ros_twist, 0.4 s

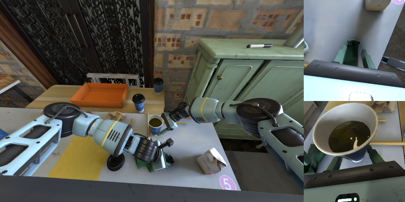R 495 -10 50, -26 74 -62, 94 34 1, 73. L 321 -62 52, 10 -49 -86, -98 -21 1, 45. Base. Head 3 45. Camera 161 4 629, 71 4 -71, 5 -100 0

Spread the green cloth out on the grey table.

right_twist: {linear: {x: 0.002, y: 0.000, z: -0.002}, angular: {x: 0.00, y: 0.00, z: 0.02}}
right_gripper: {position: 0.080}
left_twist: {linear: {x: -0.001, y: 0.114, z: 0.065}, angular: {x: 0.20, y: 0.09, z: 0.23}}
left_gripper: {position: 0.062}
cmd_vel: {linear: {x: 0.000, y: 0.000}, angular: {z: 0.000}}
head: {pan: 0.00, tilt: 0.00}
